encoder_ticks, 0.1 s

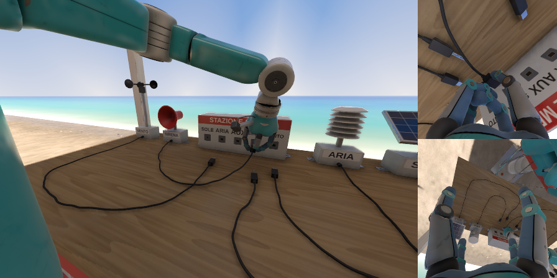R joints 134 53 -81 74 132 -115 -31, 388 -162 490, 0 0 -100, 0 100 0, 126, tips 0 -73 123, 72 0 123, 0 72 123, -72 0 123. L joints 90 49 -93 95 74 -78 0, 543 243 68, 28 27 -92, -41 90 14, 12, tips 0 17 127, -11 0 99, 0 -8 122, 17 0 78. Torso joints 439. Base. Head 44 17. Camera 145 64 227, 69 66 -30, 69 -72 0
3571,2646,1131,2888,3546,734,1699,126,0,-73,123,72,0,123,0,72,123,-72,0,123,3070,2610,987,3125,2892,1161,2050,12,0,17,127,-11,0,99,0,-8,122,17,0,78,439,0,0,2048,2545,2245

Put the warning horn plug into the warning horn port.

3570,2648,1131,2889,3546,734,1699,126,0,-73,123,72,0,123,0,72,123,-72,0,123,3060,2599,988,3081,2888,1177,2019,0,0,1,119,-16,0,93,0,8,112,17,0,80,439,0,0,2048,2543,2245
